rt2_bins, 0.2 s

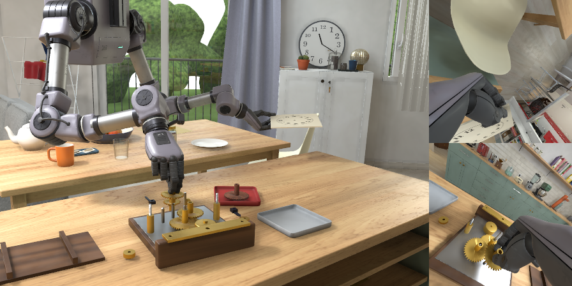R 476 -493 956, 5 -1 -100, 64 -77 4, 6, tips 15 35 124, 21 56 126, 5 56 125, -12 43 56, -28 40 51. L 626 349 998, 86 46 22, -19 -11 97, 0, tips 15 -40 124, 21 -52 125, 5 -53 125, -11 -54 121, -29 -53 108. Base. Camera 797 -1425 1301, -22 95 -23, 97 24 2

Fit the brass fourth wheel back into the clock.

0 128 128 124 128 128 128 255 128 128 128 128 128 128 128 128 128 128 128 128 128 128 128 128 128 128 128 128 128 255 128 128 128 128 128 128 128 128 128 128 128 128 128 128 128 128 128 128
